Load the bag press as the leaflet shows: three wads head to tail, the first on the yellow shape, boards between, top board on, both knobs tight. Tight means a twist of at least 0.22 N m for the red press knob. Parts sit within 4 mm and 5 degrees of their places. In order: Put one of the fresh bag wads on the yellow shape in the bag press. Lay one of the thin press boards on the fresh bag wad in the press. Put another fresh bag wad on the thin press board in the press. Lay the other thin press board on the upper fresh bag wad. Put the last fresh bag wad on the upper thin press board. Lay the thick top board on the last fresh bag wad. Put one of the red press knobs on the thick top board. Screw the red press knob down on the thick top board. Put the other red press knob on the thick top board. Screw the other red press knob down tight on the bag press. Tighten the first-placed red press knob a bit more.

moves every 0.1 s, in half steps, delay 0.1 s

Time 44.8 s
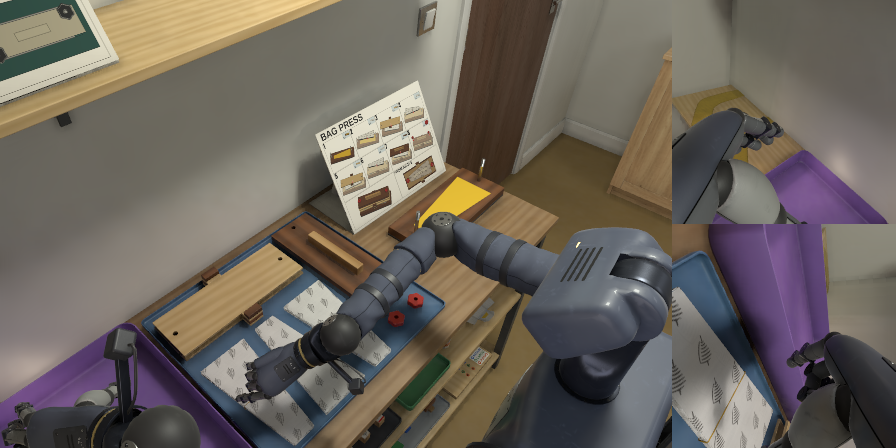C543 R460739393452576543432498427064t515493624i515601625m506544574r490540566l479539560e553692448 L415655338469565569593507536096t515512623i521394624m504394625r487393622l472396602e476675253

R506508496
Re498490500
R502500500
hold
hold
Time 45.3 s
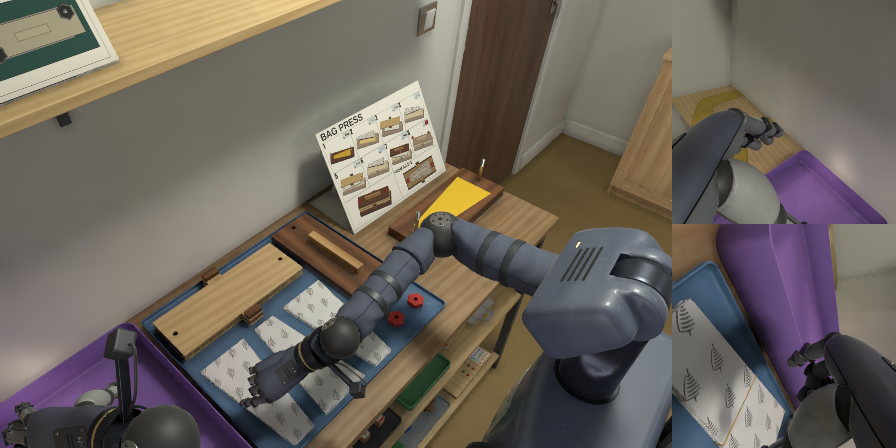C543 R461741392456578544430500428064t515493624i515601625m506544574r490540566l479539560e552691447 L415655338469565569593507536096t515512623i521394624m504394625r487393622l472396602e476675253

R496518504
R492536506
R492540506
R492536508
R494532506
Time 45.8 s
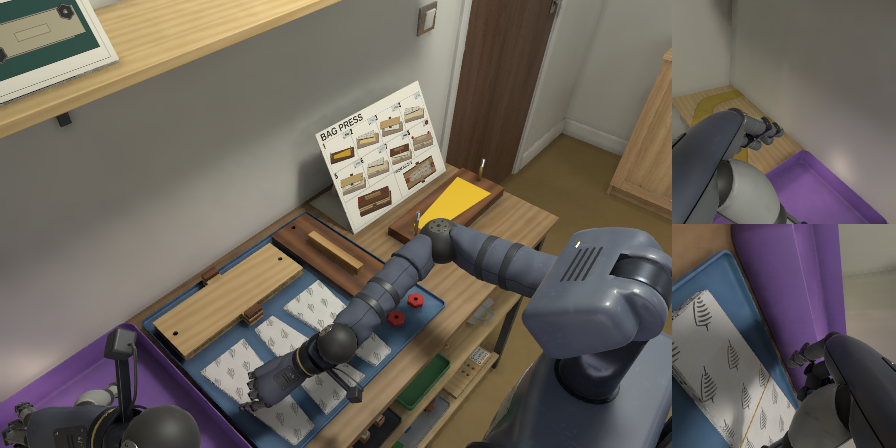C543 R460747393456578543430500429064t515493624i515601625m506544574r490540566l479539560e552695447 L415655338469565569593507536096t515512623i521394624m504394625r487393622l472396602e476675253

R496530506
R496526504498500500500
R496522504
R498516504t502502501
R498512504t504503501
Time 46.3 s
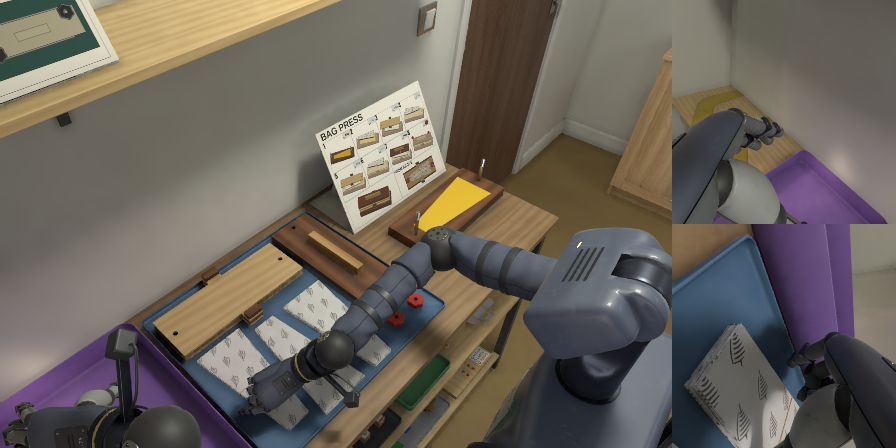C543 R459754394456579543430500429067t512491623i515601625m506544574r490540566l479539560e553699445 L415655338469565569593507536096t515512623i521394624m504394625r487393622l472396602e476675253

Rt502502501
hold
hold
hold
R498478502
